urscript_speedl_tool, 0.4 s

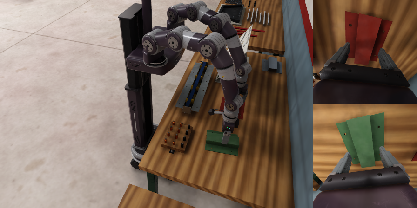R 330 911 740, 1 100 0, 24 0 97, 84. L 444 912 1003, 0 100 1, 93 0 -36, 85. Base. Camera 1855, -2 68 73, 100 2 0

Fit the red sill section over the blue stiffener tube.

speedl(in_tool([0.000, 0.000, 0.000, 0.00, 0.00, 0.00]), a=5) # right
rq_move(27) # right
speedl(in_tool([0.000, -0.002, 0.030, 0.00, 0.00, 0.00]), a=5) # left
rq_move(25) # left
set_base([0.000, 0.000, 0.000])
